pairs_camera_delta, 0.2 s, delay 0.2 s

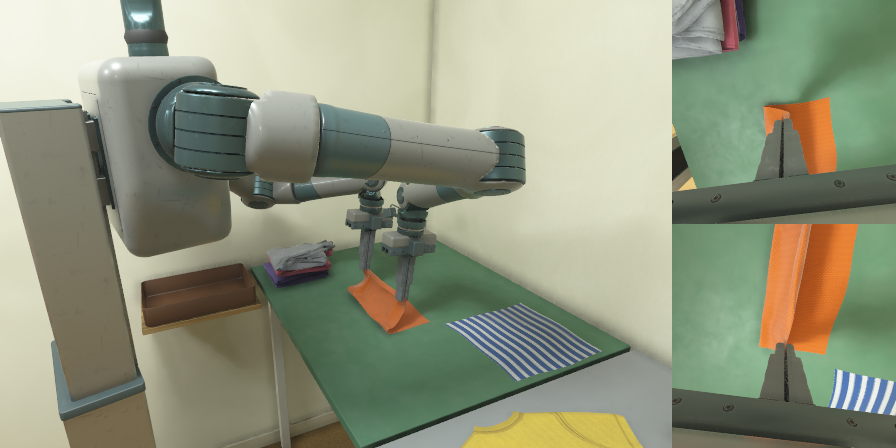R 166 180 1137, -8 96 28, 91 -4 41, 2. L 83 120 1318, -9 96 28, 91 -4 41, 1. Base. Camera 1414, -3 -94 -33

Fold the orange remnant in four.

R: position x=+38 y=+34 z=+29 rotation rx=-1.8 ry=-1.3 rz=+3.8 grip=-2 | L: position x=+39 y=+33 z=+29 rotation rx=-1.9 ry=-1.2 rz=+3.6 grip=-1 | base forward=+0 left=+0 turn_left=+0.0
